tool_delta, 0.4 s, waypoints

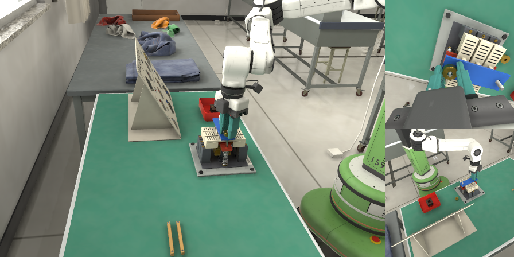R 130 505 883, 0 100 0, -61 0 79, 26. Base. Camera 639, 2 49 87, 100 -4 0

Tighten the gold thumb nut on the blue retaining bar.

R499500499500500597474 B500500500
